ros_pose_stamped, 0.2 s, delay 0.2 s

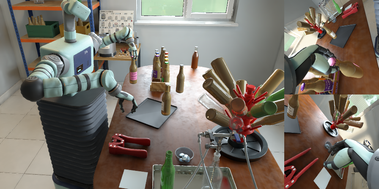R 470 -239 278, 0 -1 -100, 94 34 0, 30, tips 12 18 104, 20 61 105, 5 61 106. L 216 501 251, 0 0 -100, -83 55 0, 20, tips 13 -21 104, 21 -54 105, 5 -54 105. Base. Camera 845 -1116 899, -28 82 -49, 95 32 0
right_pose: {position: {x: 0.4704, y: -0.2395, z: 0.2776}, orientation: {x: 0.574, y: 0.819, z: -0.001, w: 0.003}}
right_gripper: {position: 0.0302}
right_thumb: {thumb_x: 0.0124, thumb_y: 0.0179, thumb_z: 0.1044}
right_index: {index_x: 0.0205, index_y: 0.0607, index_z: 0.1052}
right_middle: {middle_x: 0.0050, middle_y: 0.0607, middle_z: 0.1057}
left_pose: {position: {x: 0.2162, y: 0.5015, z: 0.2510}, orientation: {x: -0.472, y: 0.881, z: 0.001, w: 0.002}}
left_gripper: {position: 0.0205}
left_thumb: {thumb_x: 0.0127, thumb_y: -0.0211, thumb_z: 0.1044}
left_index: {index_x: 0.0207, index_y: -0.0541, index_z: 0.1055}
left_middle: {middle_x: 0.0053, middle_y: -0.0543, middle_z: 0.1053}
base: {forward: 0.0000, left: 0.0000, turn_left: 0.000}

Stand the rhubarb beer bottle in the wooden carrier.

right_pose: {position: {x: 0.4706, y: -0.2394, z: 0.2773}, orientation: {x: 0.574, y: 0.819, z: -0.001, w: 0.003}}
right_gripper: {position: 0.0303}
right_thumb: {thumb_x: 0.0121, thumb_y: 0.0184, thumb_z: 0.1041}
right_index: {index_x: 0.0202, index_y: 0.0600, index_z: 0.1053}
right_middle: {middle_x: 0.0050, middle_y: 0.0600, middle_z: 0.1054}
left_pose: {position: {x: 0.2579, y: 0.5216, z: 0.2773}, orientation: {x: -0.468, y: 0.884, z: -0.002, w: 0.002}}
left_gripper: {position: 0.0057}
left_thumb: {thumb_x: 0.0145, thumb_y: -0.0416, thumb_z: 0.0978}
left_index: {index_x: 0.0189, index_y: -0.0431, index_z: 0.1018}
left_middle: {middle_x: 0.0050, middle_y: -0.0452, middle_z: 0.1016}
